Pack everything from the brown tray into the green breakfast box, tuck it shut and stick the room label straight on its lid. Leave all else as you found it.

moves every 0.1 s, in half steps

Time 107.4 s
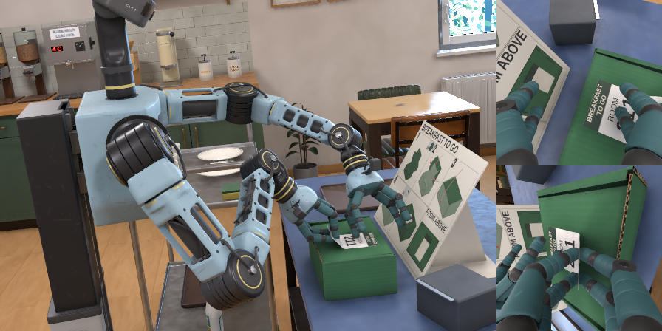C515 R529631575564576502424564497000t519494630i519505630m481504631r481493630e476620506 L557630580523577440406500465099t519558631i519442631m481442632r481558632e483566653

L493520499
L497514499
Lr500499500
hold
hold
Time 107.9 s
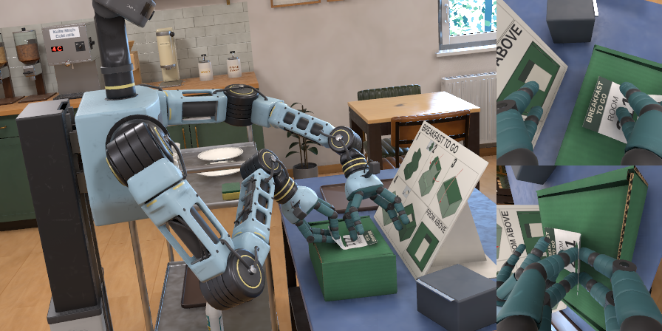C515 R529631575564577502424564497000t519494630i519505630m481504631r481493630e476620507 L557631580521577439406498465099t519558631i519442631m481442632r481559631e483567653

hold
Rt500494499i500505501m500506501r500497499
Rt500496498 Lr500498501
Rt500496498i500506501
Rt500493500i500506501m500507501r500497499
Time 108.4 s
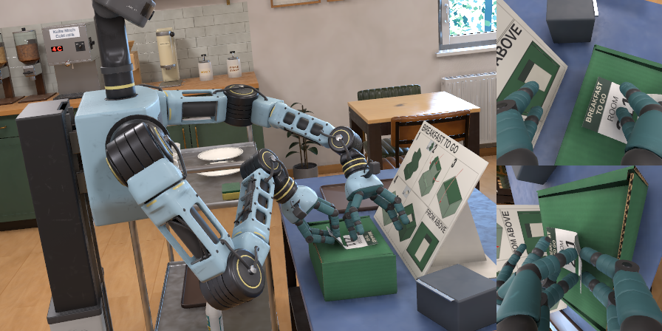C515 R529631575564576502424564497003t519490628i519510631m481509632r481491629e476620507 L557631580521577439407498465099t519558631i519442631m481442632r481559631e483568652

Rt500490502i500502501m500506502r500496500
Rt500490503i500499500m500504502r500495501
Rm500499501r500494501
Rm500496500r500494501
Rm500495499r500495500
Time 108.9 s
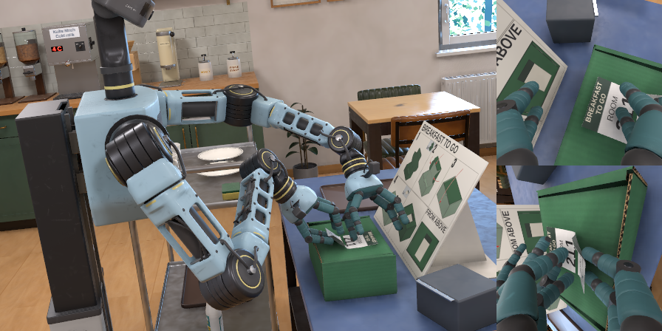C515 R529631575564576503424564497015t519479631i519511631m481511633r481484630e476620507 L557631580521577439407498465099t519558631i519442631m481442632r481558631e483568652

Rm500494498r500496500 Lr500498501
Rm500494498
hold
Rm500498499
R498498501496496500500m500502499
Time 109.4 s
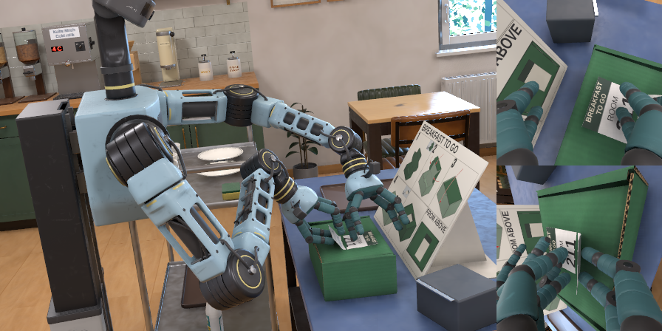C515 R529631575564576502424564497015t519479631i519510631m481506631r481481630e476620506 L557631580521577439406498465099t519558631i519442631m481442632r481559631e483568652

R498498501478474499500m500503500
R498500501462454500500m500504500
R499500498467460500500m500504501
R499500498487482500500m500503501
R499500498516518501500i500499500m500500501
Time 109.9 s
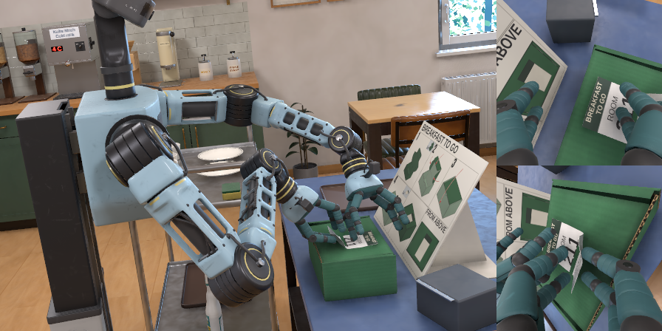C515 R529631575564577502428562469015t519479631i519510631m481511632r481480630e481616504 L557631580521577439406498465099t519558631i519442631m481442632r481558631e483568652

R497500499540548501500m500498500
R498500501556566503500 Lr500497501
R498500501556568503500 Lr500497502
R500498500540548501500i500501500
R500498500515520500500i500501500e482510513
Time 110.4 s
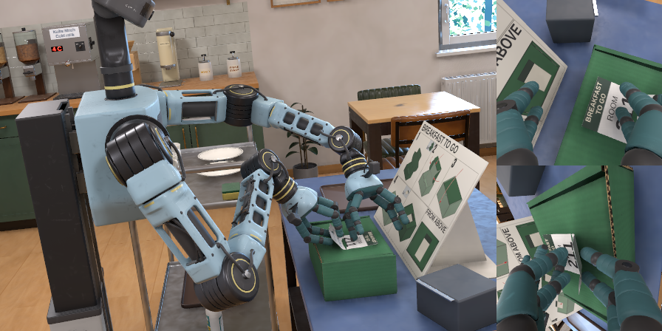C515 R529631575564577502425562522014t519479631i519509631m481510632r481480630e473621508 L557631580521577439406498465099t519558631i519442631m481442632r481558631e483568652

R498498501484482499500m500498499
R498500501463456497500 Lr500497501
R500500500466460498500m500497499
R499500498482478499500
hold
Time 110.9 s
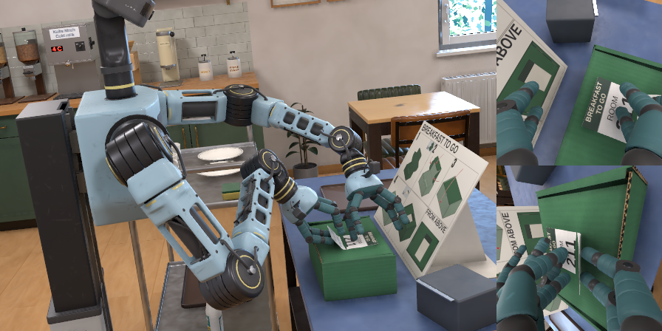C515 R529631575564577502424564498015t519479631i519510631m481508632r481480630e476619507 L557631580521577439406498465099t519558631i519442631m481442632r481558632e483567652

R497498499m500500499
Rm500502500 Lr500497500
R498498501496496500500m500503500
R498498501479474498500m500502501 Lr500496500
R498500501462454498500
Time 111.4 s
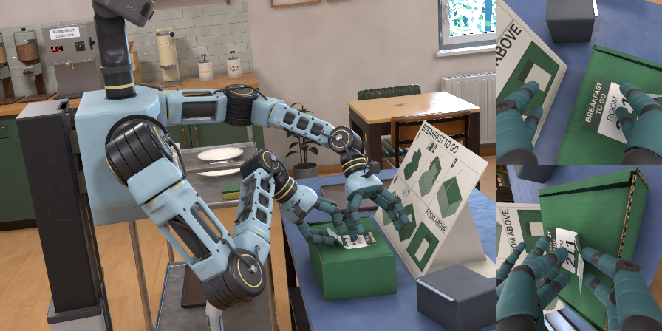C515 R529631576564577502424564490015t519479631i519510631m481510632r481480630e477619506 L557631579521577439406498465099t519558631i519442631m481442632r481558631e483568652

R499500498466458498500m500499501
R499500498485482500500
R499500498516520501500i500499500m500498500
R498500501541548503500m500499499 Lr500497502
R498500501556566503500
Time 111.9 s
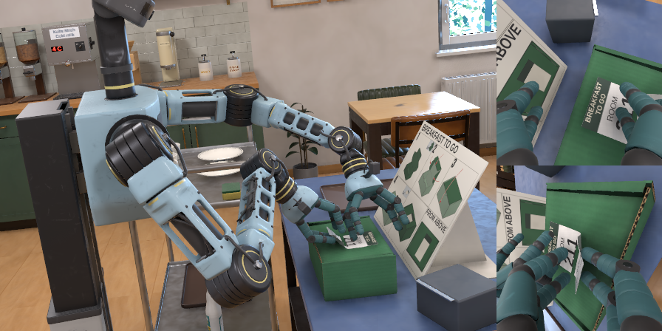C515 R529631575564577502424564485014t519479631i519510631m481509633r481480630e478618505 L557631579521577439406498465099t519558631i519442631m481442632r481558630e483568652

R498500501556568503500
R500498500540548501500e464522523
R498498501517520499500m500499499
R498498501486482498500i500501500
R498500501463456497500m500498499 Lr500496501
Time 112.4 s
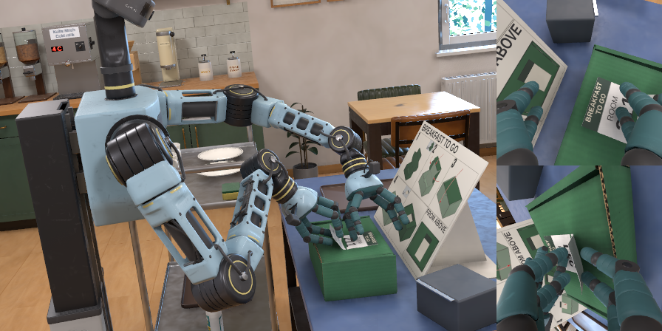C515 R529631575564577502425563521014t519479631i519509631m481510632r481480630e473622509 L557631580521577439406498465099t519558631i519442631m481442632r481558631e483568652

R500498500466458498500
Rm500497500
R497498499494494501500
R497500499
Rm500500501 Lr500496502
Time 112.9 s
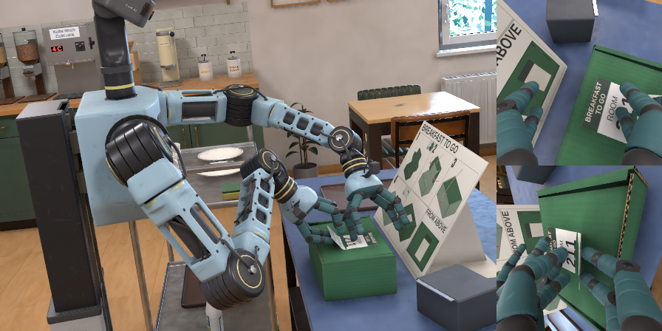C515 R529631575564577502423564497015t519479631i519510631m481507632r481480630e477619506 L557631580521577439406498465099t519558631i519442631m481442632r481558631e483568652

R500500500496496500500m500501500
R500500500479474498500m500503500
R500500500462454498500
R500500500466460498500m500503500
R499500498485482500500i500499500 Lr500496501
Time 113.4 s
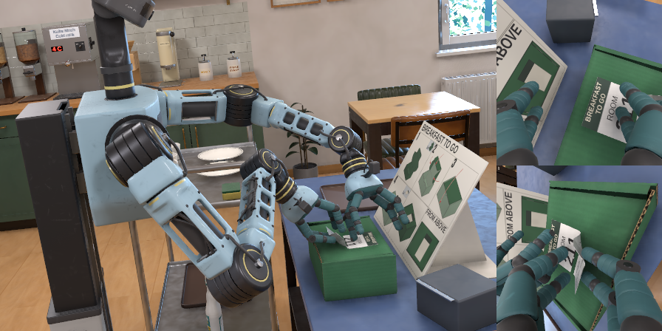C515 R529631576565576502427562471015t519479631i519510631m481510632r481480630e481617505 L557631580521577439406498465099t519558631i519442631m481442632r481558632e483568652

R499500498516518501500m500500499
R499498498541548503500m500499500
R498500501556566503500e453532526
R498500501556568503500
R498500501540548501500m500499500 Lr500496501
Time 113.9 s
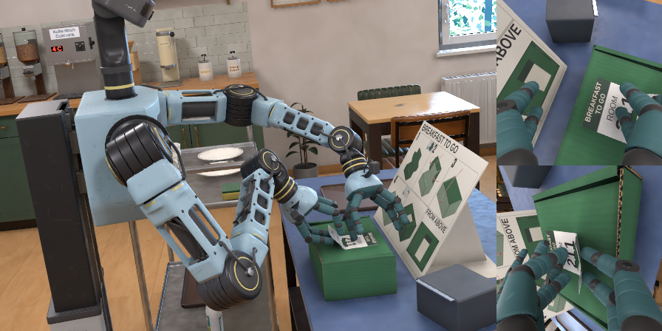C515 R529631575564577503424563513014t519479631i519510631m481509632r481480630e474621508 L557631580521577439406498465099t519558631i519442631m481442632r481558631e483568652

R498500501515520500500m500498500
R500500500484482499500
R500500500463456497500
R500500500466460498500
R500500500482478499500m500501500
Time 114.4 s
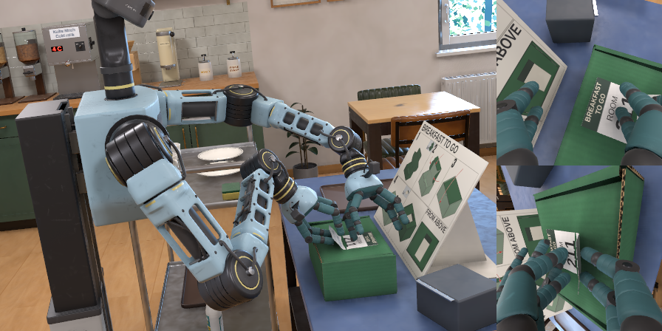C515 R529631575565576502424565501014t519479631i519510631m481507632r481480630e476620507 L557631580521577439406498465099t519558631i519442631m481442632r481558631e483568652

Rm500503500
Rm500504501
Rm500505501
R497500499496496500500m500505501
R497500499478474499500m500504501 Lr500496500
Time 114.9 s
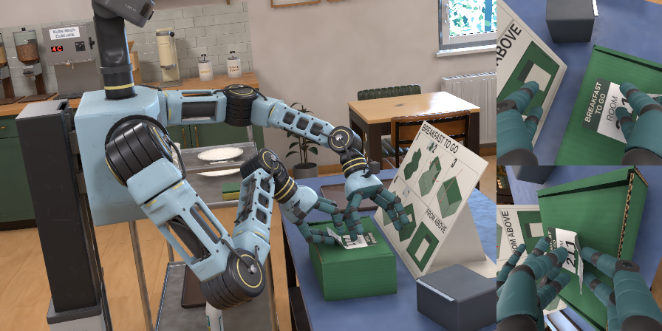C515 R529631575564577502424564496014t519479631i519510631m481511632r481480630e477619506 L557631580521577439406498465099t519558631i519442631m481442632r481558631e483568652

R500500500462454498500m500501501
R500498500466460498500m500497500 Lr500496501
R500500500487482500500i500501500
R499500498516518501500m500497499
R499500498541548503500i500502500e465524519
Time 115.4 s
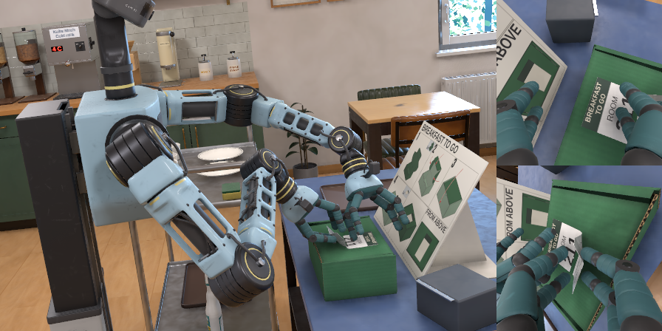C515 R529631575564576503427563473014t519479631i519510631m481510633r481480630e480617504 L557631579521577439406498465099t519558631i519442631m481442632r481558631e483568652

R498500501556566503500i500502500
R498500501556568503500
R498500501540548501500m500499500
R498500501515520500500i500499500 Lr500496502
R498498501484482499500m500498499
